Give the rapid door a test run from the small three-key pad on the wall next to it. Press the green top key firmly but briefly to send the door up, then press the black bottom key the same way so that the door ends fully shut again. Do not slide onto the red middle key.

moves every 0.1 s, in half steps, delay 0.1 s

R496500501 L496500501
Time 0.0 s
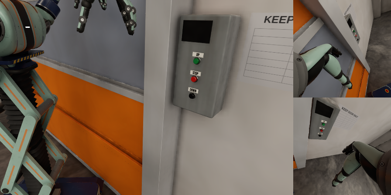C523 R476503361500600500600500507096t515488623i521606624m504606625r487607622e396501315 L438485467501600500400501493096t515512623i521394624m504394625r487393622e387438545

Rt507504501i500503499m500501500
Rt537527501i501509496m500509499r500504499 L496498499
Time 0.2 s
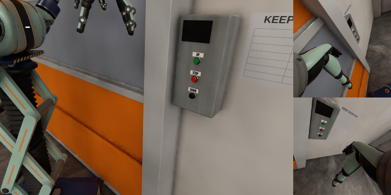C523 R476503361500600500600500507096t516489623i521606624m504606625r487607622e396501315 L438485468501600500400501493096t515512623i521394624m504394625r487393622e387438545

Rt558557487i503525486m500522495r499513495
Rt550581467i505530479m500539482r497528485
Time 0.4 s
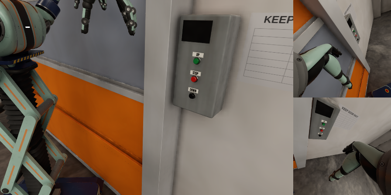C523 R476503361500600500600500507094t539502625i522611622m504612625r487609621e396501315 L438485467501600500400501493096t515512623i521394624m504394625r487393622e387438545

Rt510587453i505527478m500535479r496531480
Rt485561464i503516485r496521484
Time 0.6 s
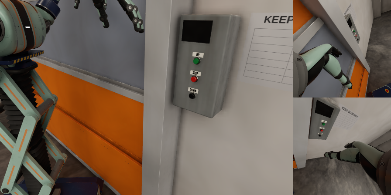C523 R476503361500600500600500507064t580556603i525631609m504639615r486628612e396501315 L438485467501600500400501493096t515512623i521394624m504394625r487393622e387438545

Ri501505494
Rt487509496i501503497m501500500
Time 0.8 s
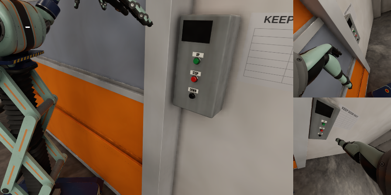C523 R476503361500600500600500507034t566597577i527640601m504651604r483642601e396501315 L438485467501600500400501493096t515512623i521394624m504394625r487393622e387438545

Rt493498506i501492507m501475517r501488510
Rt491489513i502481515m501418517r504440521
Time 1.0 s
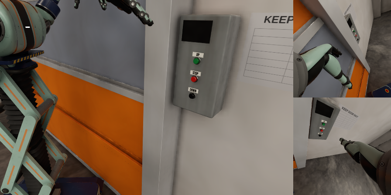C523 R476503361500600500600500507029t559601576i527641600m504650605r482642600e396501315 L438485467501600500400501493096t515512623i521394624m504394625r487393622e387438545

Rt485483516i502475518m501394476r507402492
Rt479482511m501423445r506414450
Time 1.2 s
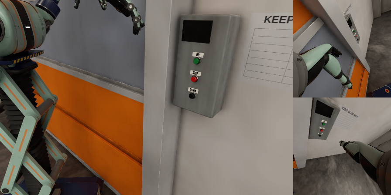C523 R476503361500600500600500507001t553594586i528628611m505593626r485603621e396501315 L438485467501600500400501493096t515512623i521394624m504394625r487393622e387438545

Rt482488507i501490505m501471446r505458440
Rt490493502i500493503
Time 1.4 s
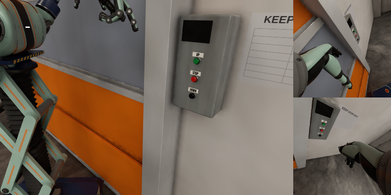C523 R476503361500600500600500507000t538583593i529616619m505541579r490538580e396501315 L438485467501600500400501493096t515512623i521394624m504394625r487393622e387438545

Rt497497502m500500492
Rt500498500r500501497
